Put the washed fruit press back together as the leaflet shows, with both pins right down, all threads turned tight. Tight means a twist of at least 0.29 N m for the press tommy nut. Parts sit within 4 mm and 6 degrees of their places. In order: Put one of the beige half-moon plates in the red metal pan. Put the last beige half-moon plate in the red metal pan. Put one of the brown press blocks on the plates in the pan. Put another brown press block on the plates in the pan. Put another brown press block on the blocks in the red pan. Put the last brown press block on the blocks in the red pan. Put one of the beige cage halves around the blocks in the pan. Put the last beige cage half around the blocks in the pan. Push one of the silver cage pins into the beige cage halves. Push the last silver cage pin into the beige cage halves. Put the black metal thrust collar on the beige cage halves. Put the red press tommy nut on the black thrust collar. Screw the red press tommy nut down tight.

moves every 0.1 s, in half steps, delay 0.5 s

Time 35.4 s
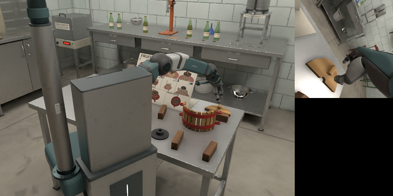C526 R611655572530594484547500589032t515514624i515579626m507543574e517579502

R500512500502502501500
R500526500
R501536498
R501534498
R498524499
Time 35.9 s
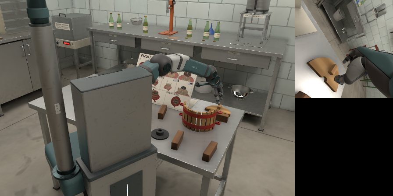C526 R611657572530594484547500588032t515514624i515579626m507543574e517580502

R498514499
R500506500
R500504500
hold
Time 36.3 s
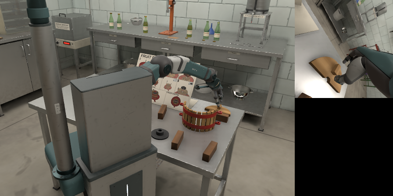C526 R611661572530594484547500588032t515514624i515579626m507543574e518582502

hold
hold
Rt500505500i500495500
hold
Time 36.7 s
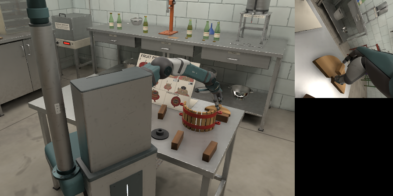C526 R611665572530594484547500588032t515514624i515579626m507543574e519584503

Rt500505500i500494500
Rt500504500i500494500
Rt500504500i500494500
Rt500504500i500494500
Rt500504500i500493500
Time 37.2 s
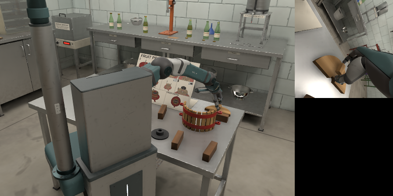C526 R611666572530594484547500588029t515516624i515577626m507543574e519584503

Rt500501500i500497499
Rt500505499i501494498m500500499
Rt500507499i501493498m500500497
R501500498502504501500t501508499i501492499
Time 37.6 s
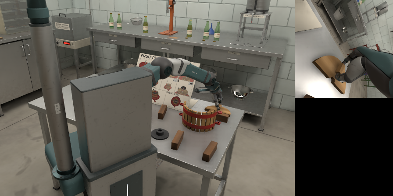C526 R611665572530594484547500588021t515521624i515571626m507543574e519584503

R503498499504508506500i501493499m500500497
R503498499507512509500m500500497
R502500501508518512500m500500497
R503500499511522516500
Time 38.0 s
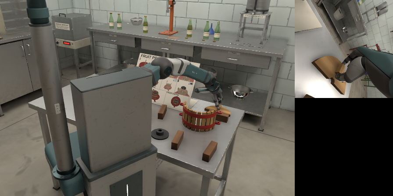C526 R611666572530594484547500588020t515521625i515568625m507543574e519584503

R505498498513526516500m500500497
R503498497514528517500
R503500497515530515500
R503500497515530515500m500501498
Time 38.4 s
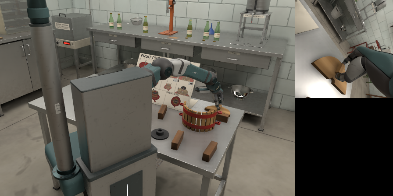C526 R611665572524596485554499584019t515522625i515568626m507544570e519585503

R503500497516530513500
R502500496517530512500
R502500496517530512500
R502500494519530512500
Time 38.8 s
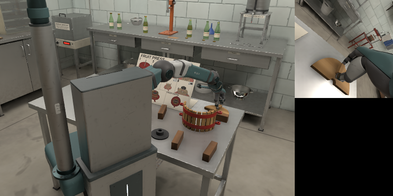C526 R611665572509599492570499572019t515522625i515568626m507544566e520587503

R502500494519530511500
R500500496520528509500
R500502496521528507500
R500502496523528508500
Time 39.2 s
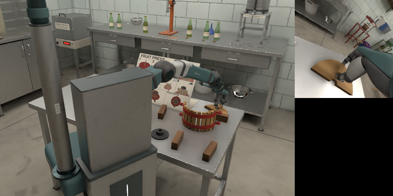C526 R611665572498600504584499554020t515522625i515568626m507545565e521587502

R500502496524528506500
R501502494524528506500
R499502493524526504500
R498502495527524503500
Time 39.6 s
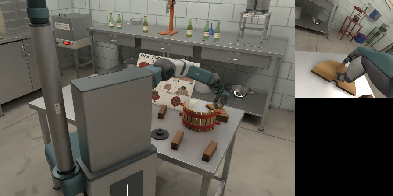C526 R611665571493598520594499533020t515522625i515568626m507545565e521585500

R498502495528524501500
R498502495528522501500
R498502495529520499500
R498502495525518498500
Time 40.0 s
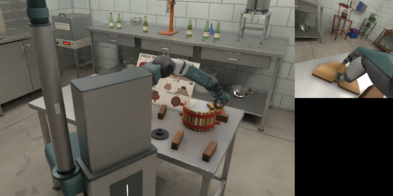C526 R611666571495592539599500512020t515522625i515568626m507545565e520581499

R500502496520514498500
R499502497516510498500
R498502499512506498500
hold
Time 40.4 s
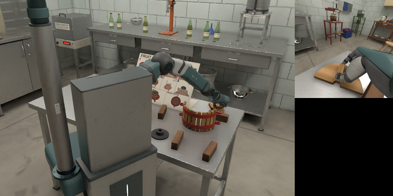C526 R611666571503582558600500495020t515522625i515568626m507545565e519577498

R500500500503502499500
hold
R500500500
hold
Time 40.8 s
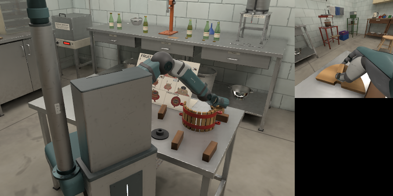C526 R611666570510572568599500485020t515522625i515568626m507545565e519577497

Rt502507498
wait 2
Rt502512498i501489498
R500498500t502517497i502485496m500500499
R500490500
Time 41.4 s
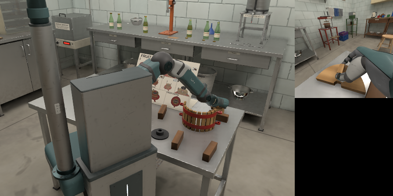C526 R611666571511571570599500484020t515522625i515568626m507545565e519577497

R500480500t502518496i502484495
R500472500m500500499
R498470499t501517496
R498468499
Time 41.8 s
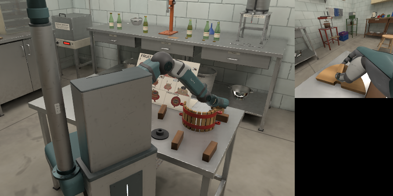C526 R611666571511571570599500484020t516522624i515568626m507545565e519577497

R499468502
R499468502
R500462500
R500450500
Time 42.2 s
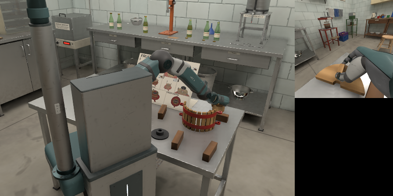C526 R611661570511571570599500484019t516522624i515568625m507545564e518574497

R500438500
R500440500
R500448500
R500468500
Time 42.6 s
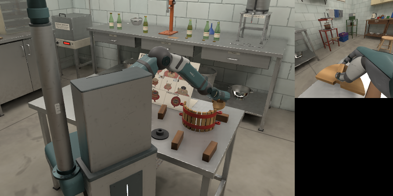C526 R611654571511571570599500484019t516522624i515568625m507545563e516571495

hold
hold
hold
hold
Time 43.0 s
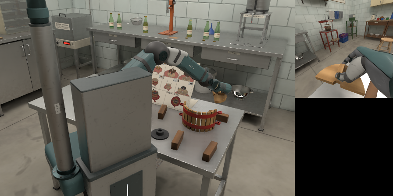C526 R611642570512571570599500484019t516522624i515568625m507545563e513565493

B495500501
B486500503
B475500506
R501498498 B466500508
B458500510
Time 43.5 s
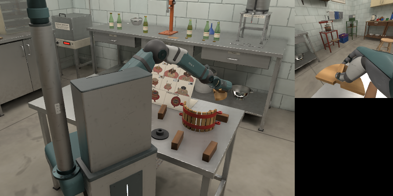C526 R611640570511571570599500484019t516522624i515568625m507545563e512563493

B450499512
B444499514
B439499513
B435499513
